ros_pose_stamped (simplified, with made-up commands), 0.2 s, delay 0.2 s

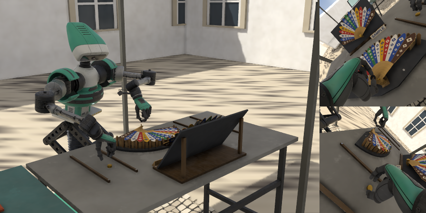R 504 -474 53, 0 0 -100, 25 97 0, 33, tips 15 23 124, 23 71 125, 6 71 125, -10 40 66, -21 39 60. L 475 -48 88, 0 1 -100, -91 41 0, 4, tips 18 -32 107, 18 -60 108, 7 -44 69, -10 -41 61, -21 -40 55. Base. Camera 1425 -1797 757, -41 87 -28, 90 43 -1
right_pose: {position: {x: 0.5041, y: -0.4743, z: 0.0526}, orientation: {x: -0.128, y: -0.992, z: 0.001, w: 0.002}}
right_gripper: {position: 0.0327}
right_thumb: {thumb_x: 0.0149, thumb_y: 0.0231, thumb_z: 0.1242}
right_index: {index_x: 0.0233, index_y: 0.0709, index_z: 0.1255}
right_middle: {middle_x: 0.0063, middle_y: 0.0706, middle_z: 0.1251}
right_ring: {ring_x: -0.0101, ring_y: 0.0400, ring_z: 0.0662}
right_little: {little_x: -0.0215, little_y: 0.0390, little_z: 0.0598}
left_pose: {position: {x: 0.4748, y: -0.0478, z: 0.0880}, orientation: {x: -0.543, y: 0.840, z: 0.002, w: 0.002}}
left_gripper: {position: 0.0044}
left_thumb: {thumb_x: 0.0176, thumb_y: -0.0322, thumb_z: 0.1067}
left_index: {index_x: 0.0181, index_y: -0.0596, index_z: 0.1078}
left_middle: {middle_x: 0.0067, middle_y: -0.0435, middle_z: 0.0689}
left_ring: {ring_x: -0.0096, ring_y: -0.0414, ring_z: 0.0606}
left_little: {little_x: -0.0214, little_y: -0.0400, little_z: 0.0553}
base: {forward: 0.0000, left: 0.0000, turn_left: 0.000}

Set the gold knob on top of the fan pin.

right_pose: {position: {x: 0.5048, y: -0.4745, z: 0.0494}, orientation: {x: -0.127, y: -0.992, z: 0.001, w: 0.001}}
right_gripper: {position: 0.0326}
right_thumb: {thumb_x: 0.0149, thumb_y: 0.0233, thumb_z: 0.1243}
right_index: {index_x: 0.0233, index_y: 0.0701, index_z: 0.1251}
right_middle: {middle_x: 0.0063, middle_y: 0.0704, middle_z: 0.1250}
right_ring: {ring_x: -0.0102, ring_y: 0.0408, ring_z: 0.0657}
right_little: {little_x: -0.0212, little_y: 0.0391, little_z: 0.0598}
left_pose: {position: {x: 0.4750, y: -0.0488, z: 0.0878}, orientation: {x: -0.543, y: 0.840, z: 0.002, w: 0.002}}
left_gripper: {position: 0.0015}
left_thumb: {thumb_x: 0.0175, thumb_y: -0.0340, thumb_z: 0.1055}
left_index: {index_x: 0.0182, index_y: -0.0567, index_z: 0.1065}
left_middle: {middle_x: 0.0067, middle_y: -0.0435, middle_z: 0.0688}
left_ring: {ring_x: -0.0097, ring_y: -0.0415, ring_z: 0.0604}
left_little: {little_x: -0.0211, little_y: -0.0400, little_z: 0.0553}
